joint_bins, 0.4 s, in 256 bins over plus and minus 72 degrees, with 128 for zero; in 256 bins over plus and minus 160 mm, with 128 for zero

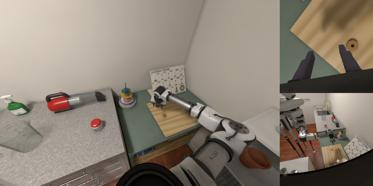R joints 53 89 -97 107 69 -73 -119, 801 -2 110, 34 -2 -94, -6 -100 -1, 52. Torso joints 677. Base. Head 14 40. Camera 253 20 697, 74 18 -65, 23 -97 0

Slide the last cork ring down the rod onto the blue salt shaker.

139 125 122 126 126 134 123 121 125 128 128 128 128 128
